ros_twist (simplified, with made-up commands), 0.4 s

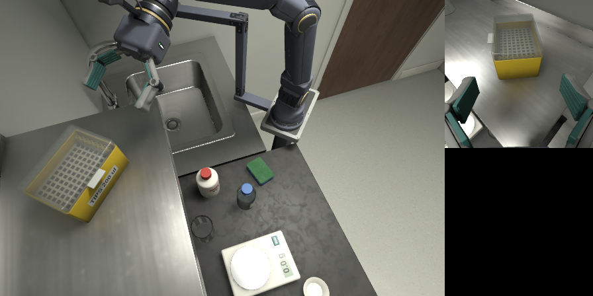R 577 -211 595, 93 -1 -37, 0 -100 2, 96. Camera 731 85 910, -42 -26 -87, -46 88 -4

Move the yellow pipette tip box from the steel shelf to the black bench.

twist: {linear: {x: -0.006, y: -0.005, z: -0.028}, angular: {x: 0.02, y: 0.36, z: 0.12}}
gripper: {position: 0.096}
